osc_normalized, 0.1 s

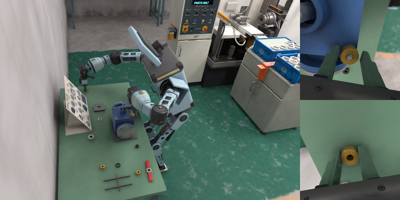R 644 -367 16, 0 0 -100, 0 100 0, 29. L 331 224 177, 0 0 -100, -99 13 0, 38. Base. Camera 649 1460 1357, -26 -73 -63, -96 28 8

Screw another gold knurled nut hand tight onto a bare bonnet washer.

[0.000, 0.000, 0.000, 0.000, 0.000, 0.000, 1.00, -0.001, -0.002, 0.001, 0.000, 0.000, -0.183, 0.55, 0.000, 0.000, 0.000]
